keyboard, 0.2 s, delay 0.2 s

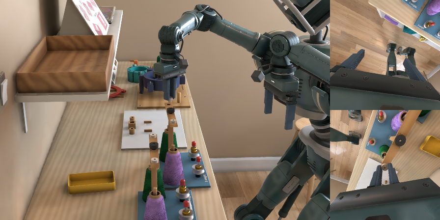R 14 578 1611, -1 100 0, -72 -1 -70, 18. L 314 529 1295, 0 100 0, -27 0 96, 110. Base. Camera 830, 0 36 93, 100 0 0

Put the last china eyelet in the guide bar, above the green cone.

R> a2 f2 w2 x8
